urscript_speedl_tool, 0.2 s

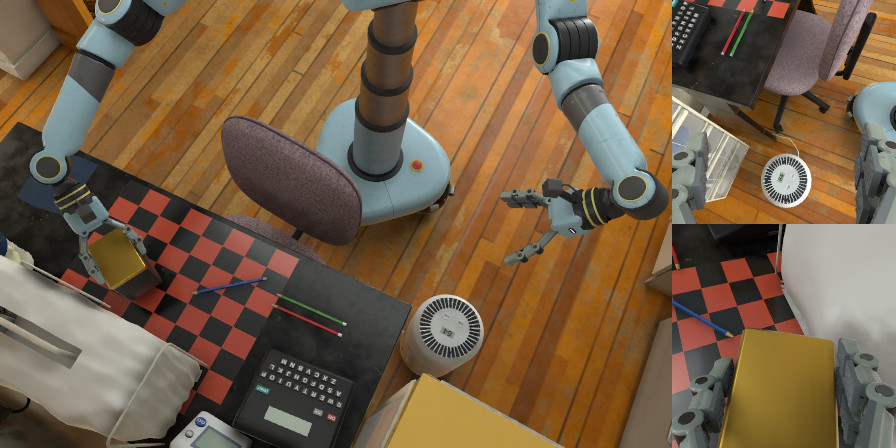R -426 1017 326, 45 62 -64, -73 -16 -67, 79. L 315 918 361, -71 71 2, 14 12 98, 104. Camera 1153, 0 93 38, 100 0 0

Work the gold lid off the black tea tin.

speedl(in_tool([0.153, -0.130, 0.076, 0.39, 0.21, -0.16]), a=5) # right
rq_move(85) # right
speedl(in_tool([0.100, -0.036, 0.089, 0.24, 0.45, -0.71]), a=5) # left
rq_move(0) # left
